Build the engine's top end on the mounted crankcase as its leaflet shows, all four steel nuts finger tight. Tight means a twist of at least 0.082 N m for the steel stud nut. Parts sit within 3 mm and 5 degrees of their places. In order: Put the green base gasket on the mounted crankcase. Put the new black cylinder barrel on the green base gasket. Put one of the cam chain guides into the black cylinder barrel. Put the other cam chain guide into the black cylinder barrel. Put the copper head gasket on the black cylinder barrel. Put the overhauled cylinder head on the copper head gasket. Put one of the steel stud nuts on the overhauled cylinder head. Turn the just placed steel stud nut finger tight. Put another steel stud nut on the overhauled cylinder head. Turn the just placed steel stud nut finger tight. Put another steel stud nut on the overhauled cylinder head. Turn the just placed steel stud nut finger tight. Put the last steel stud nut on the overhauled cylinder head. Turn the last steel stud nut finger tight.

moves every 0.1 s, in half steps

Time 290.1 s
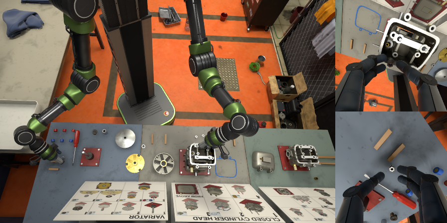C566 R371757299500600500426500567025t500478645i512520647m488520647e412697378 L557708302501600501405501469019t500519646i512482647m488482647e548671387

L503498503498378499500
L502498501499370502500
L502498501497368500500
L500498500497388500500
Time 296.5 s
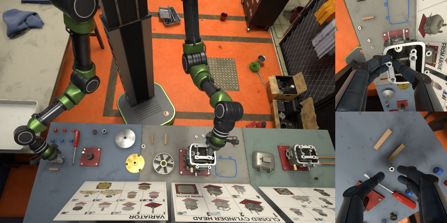C566 R371757299500600500426500567025t500478645i512520647m488520647e412697378 L557707301500600500474500404003t500510646i512492647m488488647e541682397

Lt500498499i500501499m500503499
Lt500494497i500503498m500507498
L501498506500508500500t500492497i500503498m500508498
L499498504500544500500t500492497m500506498
L501498506500586500500i500503499
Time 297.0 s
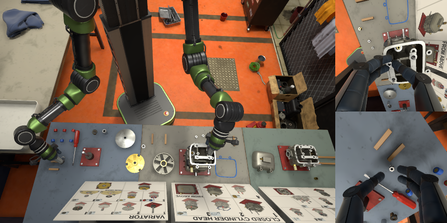C566 R371757299500600500426500567025t500478645i512520647m488520647e412697378 L557707302500600500466500406000t500509645i512494646m488490646e542681397

L501498506500616500500t500492496i500504498m500505498
L499498507500628500500t500491496i500505498m500506498
L501498508499632502500t500490495i500506497m500507497
L502498507500626503500
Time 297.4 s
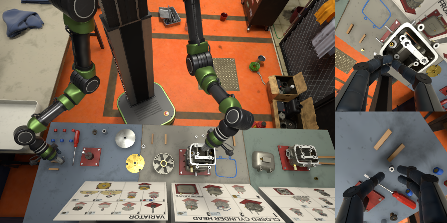C566 R371757299500600500426500567025t500478645i512520647m488520647e412697378 L556707302501600500418501443000t500509645i512494646m488491646e546675390

L502496507500590503500
hold
hold
hold
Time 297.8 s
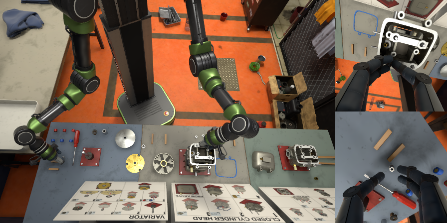C566 R371757299500600500426500567025t500478645i512520647m488520647e413697378 L556707302500600500401500488000t500509645i512495645m488491646e548670385

hold
L502498504
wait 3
Lt500490496
Lt500493497i500502499m500504498
Lt500501500i500494501m500497500
Lt500508501i500489502m500492501
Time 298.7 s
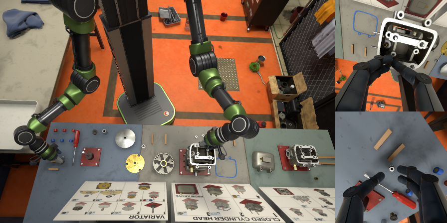C566 R371757299500600500426500567025t500478645i512520647m488520647e413697378 L556707302500600500401500488000t500510645i512494645m488490646e548670385

L502498504t500509501i500488502m500492501
Lt500509501i500491501m500493501
Lt500504500i500496500m500497500
Lt500501500
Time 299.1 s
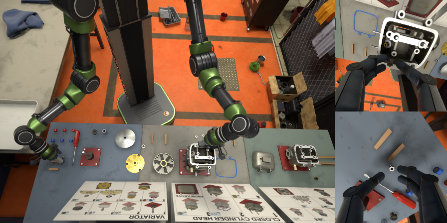C566 R372757299500600500426500567025t500478645i512520647m488520647e413697378 L556707302500600500401500488019t500519646i512483647m488483647e548670385

L500498503500498500500
L503498503500466500500
L505498504500422500500
L506498502500388500500
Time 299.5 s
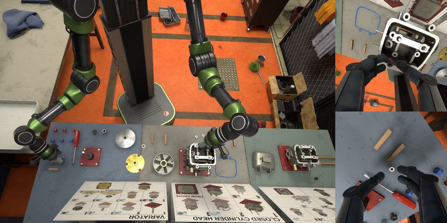C566 R371757299500600500426500567025t500478645i512520647m488520647e412697378 L556707302501600501405501470019t500519646i512482647m488482646e548672387

L502498501499374502500
L500498500497370500500
L500498500497372500500
L500496500497404500500
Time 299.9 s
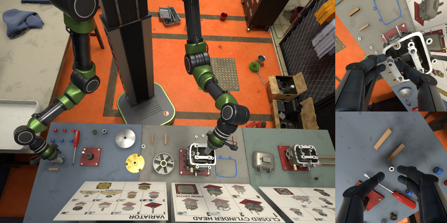C566 R371757299500600500426500567025t500478645i512520647m488520647e412697378 L557707302500600501452501412019t500519646i512482647m488482646e543680395

L500498500497446500500
L502498501498480499500
hold
hold
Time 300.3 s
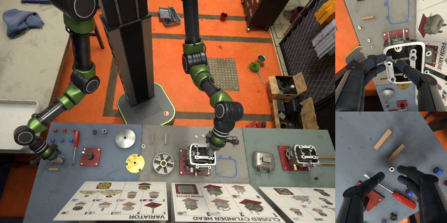C566 R371757299500600500426500567025t500478645i512520647m488520647e412697378 L557707301500600500474500403019t500519646i512482647m488482646e541682397

hold
Lt500494500i500505500m500505500
L501500506
Lt500494500i500505500m500505500
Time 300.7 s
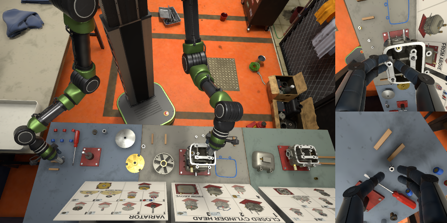C566 R371757299500600500426500567025t500478645i512520647m488520647e412697378 L557707302500600500474500404011t500514646i512486647m488486647e541682397

Lt500494500i500505500m500505500
Lt500494500i500505500m500505500
Lt500497500i500505500m500505500
Lt500500499i500506500m500501500
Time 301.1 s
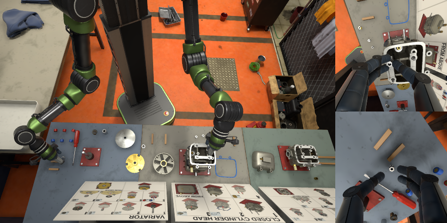C566 R371757299500600500426500567025t500478645i512520647m488520647e412697378 L557707302500600500473500404003t500511646i512491647m488490647e541682397

Lt500496498i500501499m500502499
Lt500492497i500503498m500505498
Lt500489496i500503497m500507497
L500498503500516500500i500504498
